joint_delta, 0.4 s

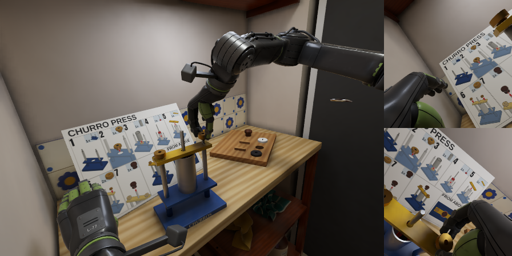R joints 108 10 -92 102 71 -95 101, 460 36 230, 0 -1 -100, 98 -18 1, 22, tips 15 25 124, 24 62 125, 5 62 125, -10 43 56, -22 42 51. L joints -1 15 23 120 54 -43 -30, 511 319 131, 76 -14 -64, -63 11 -77, 96, tips 15 12 123, 21 -106 124, 4 -106 125, -13 -107 122, -28 -104 102. Torso joints 399. Base. Camera 143 383 407, 68 -66 -32, -72 -69 -9

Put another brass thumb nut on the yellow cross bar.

R491500493505491504507485t501518495i499493498m500490496r499500500l501499501 Lm500500500 B500500500
